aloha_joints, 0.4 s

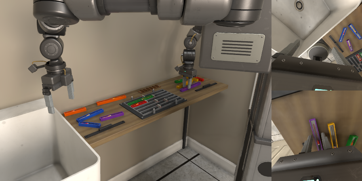R joints 53 80 -117 91 -27 -7 -139, 238 -608 21, 0 0 -100, 84 -54 0, 31. L joints 92 15 -112 71 -70 9 147, 608 177 225, 0 0 -100, 0 -100 0, 110. Torso joints 844. Base. Camera 99 782 597, 31 -86 -41, -94 -33 -2
[1.604, 0.260, -1.960, 1.234, -1.220, 0.154, 2.565, 1.00, 0.931, 1.394, -2.046, 1.593, -0.467, -0.125, -2.423, 0.28, 0.844, 0.000, 0.000, 0.000]

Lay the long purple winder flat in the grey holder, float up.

[1.604, 0.260, -1.961, 1.232, -1.220, 0.155, 2.565, 1.00, 0.920, 1.385, -2.049, 1.583, -0.453, -0.124, -2.421, 0.28, 0.844, 0.000, 0.000, 0.000]
